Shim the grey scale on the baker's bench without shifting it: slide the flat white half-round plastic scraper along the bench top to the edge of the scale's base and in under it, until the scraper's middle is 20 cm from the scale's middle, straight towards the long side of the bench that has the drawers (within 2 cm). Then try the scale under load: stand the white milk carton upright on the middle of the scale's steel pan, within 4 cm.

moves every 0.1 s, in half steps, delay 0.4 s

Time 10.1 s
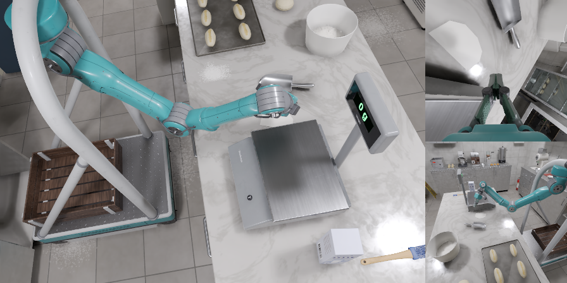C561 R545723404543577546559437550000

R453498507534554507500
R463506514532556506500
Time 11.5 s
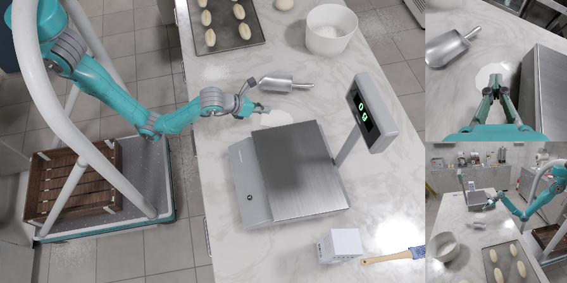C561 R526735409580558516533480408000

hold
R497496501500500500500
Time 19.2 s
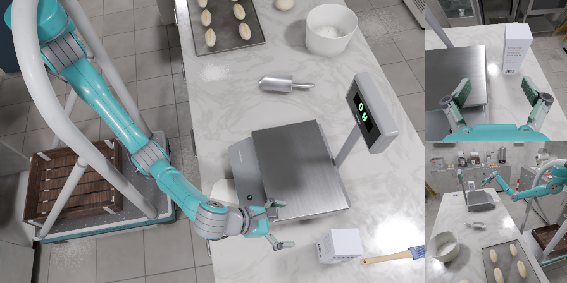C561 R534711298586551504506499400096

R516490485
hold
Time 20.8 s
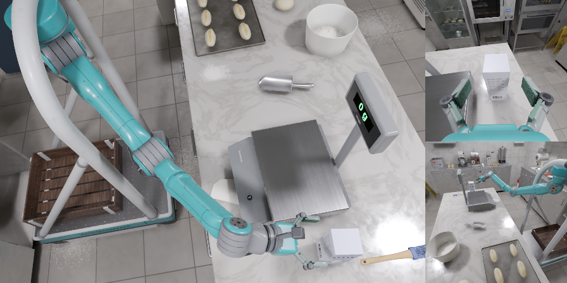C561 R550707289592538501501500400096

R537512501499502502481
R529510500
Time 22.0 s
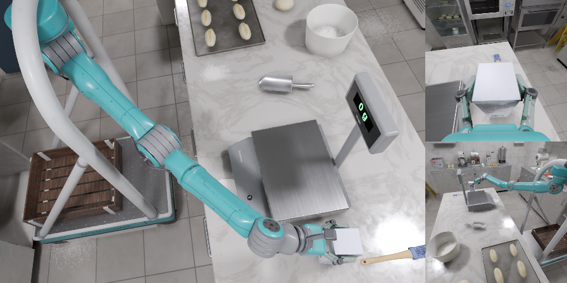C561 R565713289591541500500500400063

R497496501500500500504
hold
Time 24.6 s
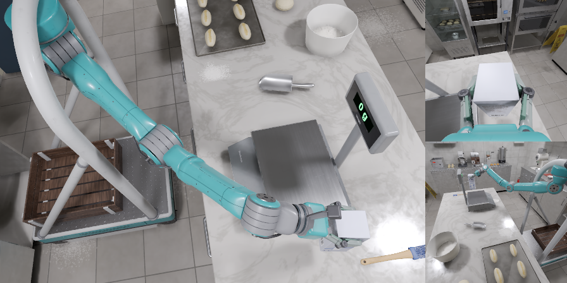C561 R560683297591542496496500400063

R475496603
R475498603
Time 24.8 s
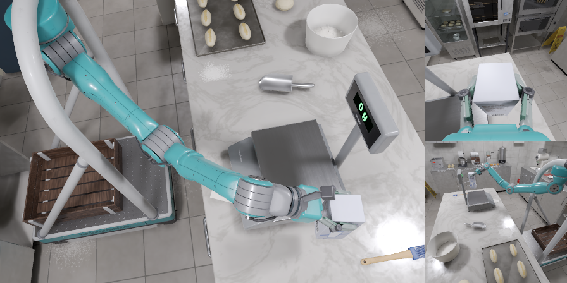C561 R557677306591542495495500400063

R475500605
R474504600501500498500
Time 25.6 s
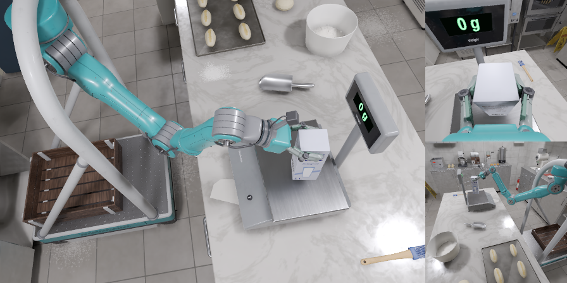C561 R545680348591541495495500400062

R497506501
hold
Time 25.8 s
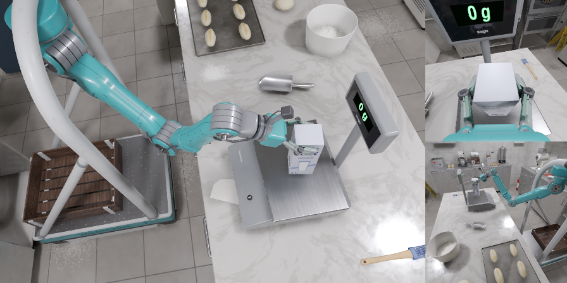C561 R545683350591541495495500400063

hold
R497500503500500500516
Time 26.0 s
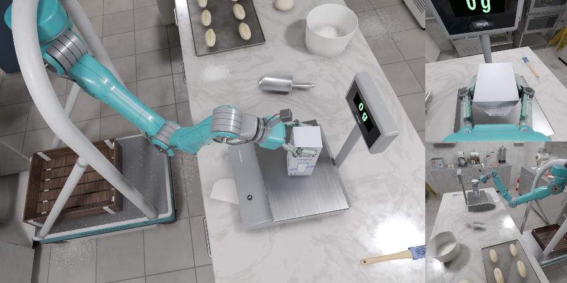C561 R545687350591541495495500400063

hold
hold
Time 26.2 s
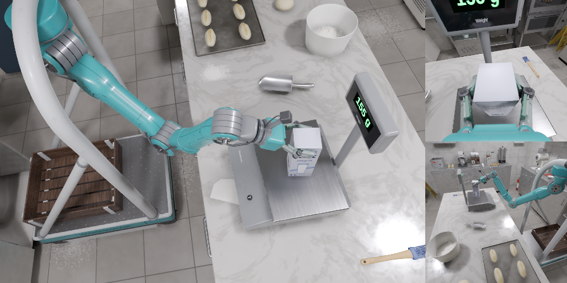C561 R545687350591541495495500400063

hold
hold
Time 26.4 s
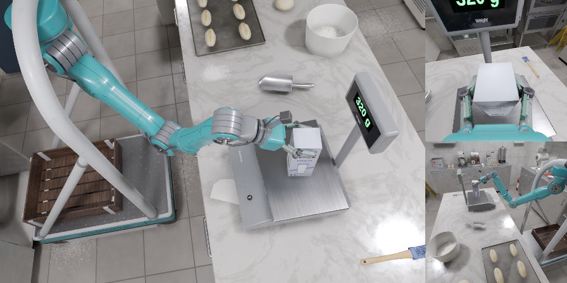C561 R545687350591541495495500400063

R497500501
hold
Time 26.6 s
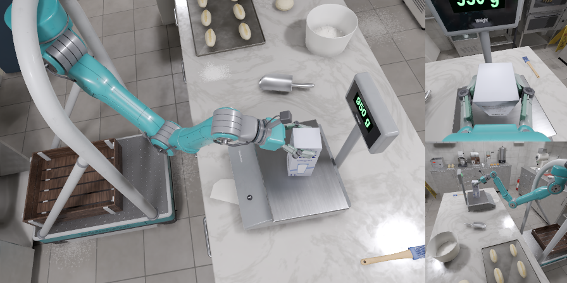C561 R545687350591540495495500400063

hold
R488494501500500500510
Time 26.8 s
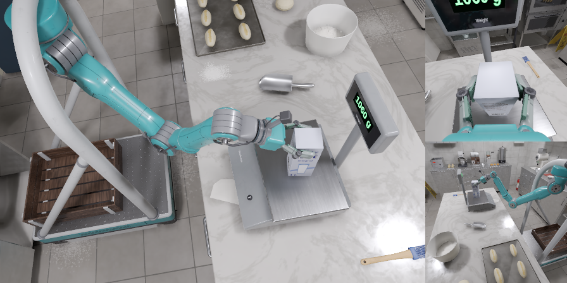C561 R545687350591541495495500400078

R475488502
R459480503500500500517
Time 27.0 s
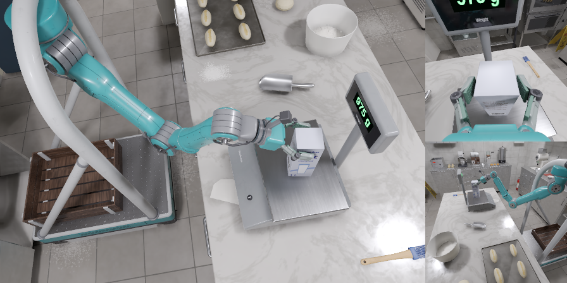C561 R545687350591541495495500400079

R446474504
R435468503499500497500
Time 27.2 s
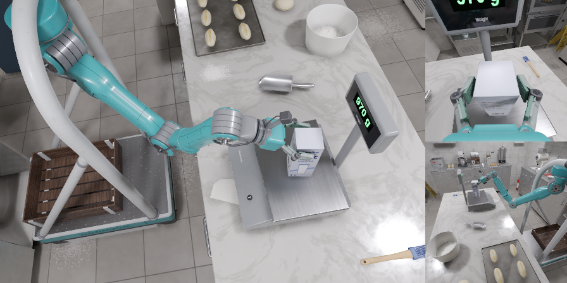C561 R545687350591541495495500400079

R428464505499500493500
R434468505500500491500
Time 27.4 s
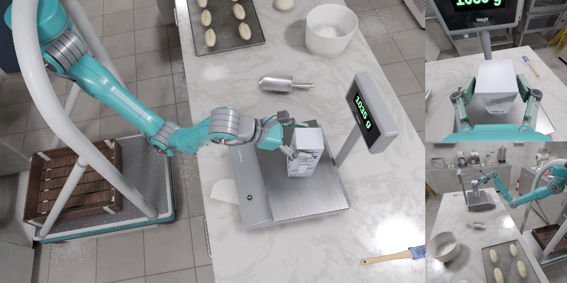C561 R542686350591541495495500400079

R450476504501500492500
R470484504501500494500
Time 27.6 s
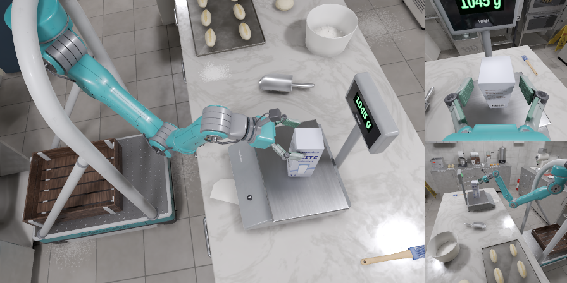C561 R535683351591540495495500400096

R486490502
hold
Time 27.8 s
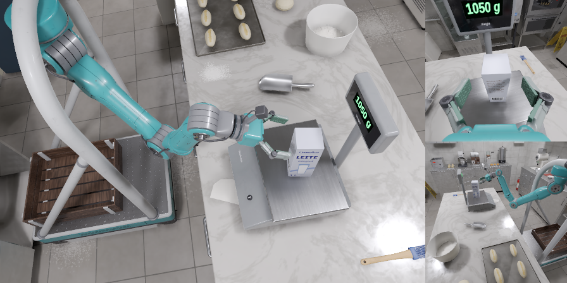C561 R527679351593537495494500400096

hold
hold
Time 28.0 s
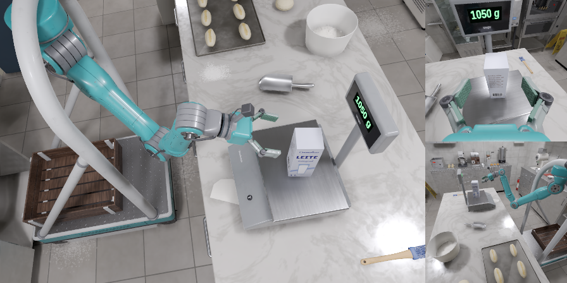C561 R523677351594535495494500400096

hold
hold
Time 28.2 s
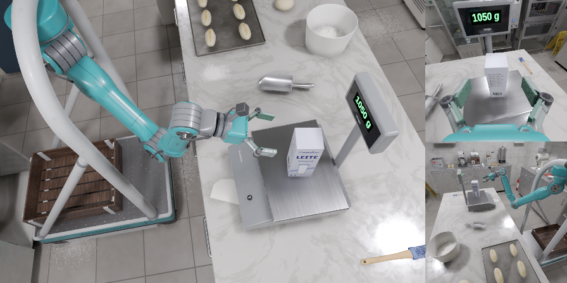C561 R522677352594534495494500400096

hold
hold
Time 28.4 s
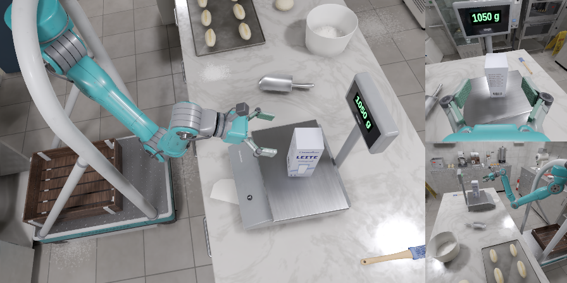C561 R522677352594534495494500400096

hold
hold
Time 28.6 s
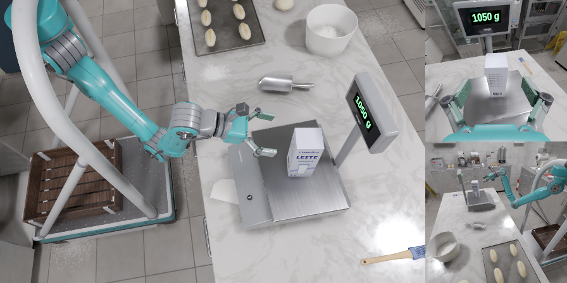C561 R522677352594534495494500400096

hold
hold
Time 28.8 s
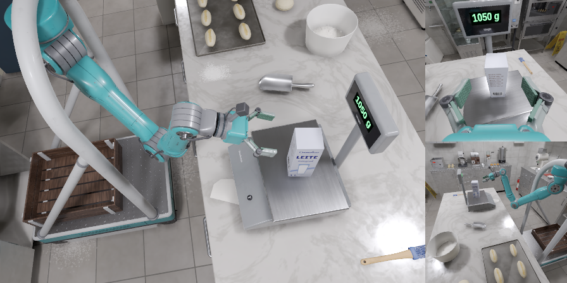C561 R522677352594534495494500400096

hold
hold
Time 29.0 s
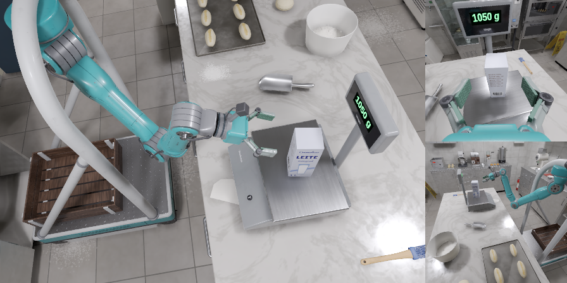C561 R522677352594534495494500400096

done
